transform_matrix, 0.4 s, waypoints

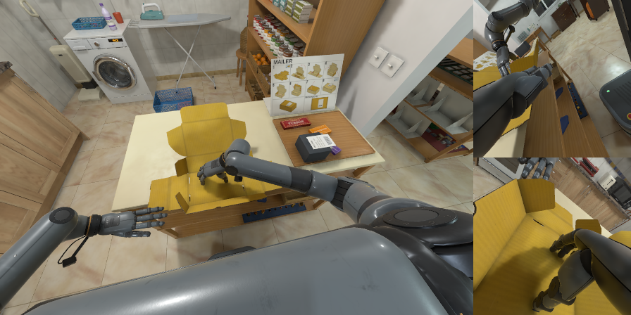R 451 15 858, 1 1 -100, 19 98 2, 86, tips 17 -4 123, 28 97 124, 6 98 124, -17 98 121. L 315 314 840, 4 -19 -98, -9 98 -20, 28, tips 58 -103 74, 33 -142 96, 6 -153 102, -22 -145 97. Base. Head -12 55. Camera 118 -15 1489, 56 -12 -82, -21 -98 0
right matrix: -0.983 0.185 0.013 0.451 0.185 0.983 0.014 0.015 -0.010 0.016 -1.000 0.858; gripper: 0.086; thumb: 0.017 -0.004 0.123; index: 0.028 0.097 0.124; middle: 0.006 0.098 0.124; ring: -0.017 0.098 0.121
left matrix: -0.995 -0.094 0.040 0.315 -0.100 0.976 -0.194 0.314 -0.021 -0.197 -0.980 0.840; gripper: 0.028; thumb: 0.058 -0.103 0.074; index: 0.033 -0.142 0.096; middle: 0.006 -0.153 0.102; ring: -0.022 -0.145 0.097
base: 0.000 0.000 0.000
head: -0.209 0.959

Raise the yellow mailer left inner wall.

right matrix: -0.982 0.187 0.006 0.450 0.187 0.982 0.009 0.012 -0.004 0.010 -1.000 0.848; gripper: 0.070; thumb: 0.017 0.003 0.124; middle: 0.006 0.093 0.125; ring: -0.017 0.097 0.121
left matrix: -0.990 -0.044 0.135 0.313 -0.074 0.970 -0.231 0.363 -0.121 -0.239 -0.963 0.787; thumb: 0.059 -0.103 0.074; index: 0.034 -0.142 0.096; ring: -0.021 -0.144 0.097
head: -0.212 0.957
